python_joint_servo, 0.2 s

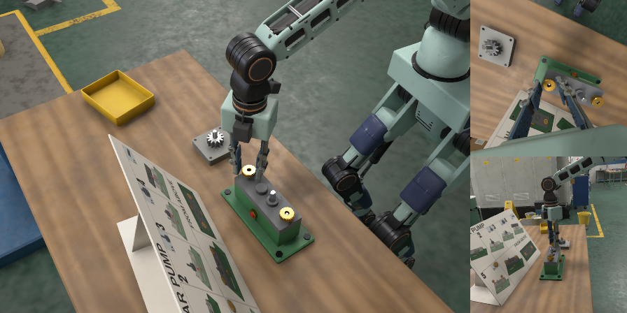R joints -14 44 -13 72 10 65 137, 631 71 107, 0 0 -100, -69 72 0, 37. Torso joints 334. Camera 926 619 840, -29 -60 -75, -89 45 -1
arm.servo_j([-0.250, 0.770, -0.224, 1.253, 0.170, 1.133, 2.395])
arm.gripper.move(0.037)
torso.move(0.334)

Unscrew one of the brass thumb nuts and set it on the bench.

arm.servo_j([-0.267, 0.772, -0.251, 1.254, 0.191, 1.135, 2.506])
arm.gripper.move(0.000)
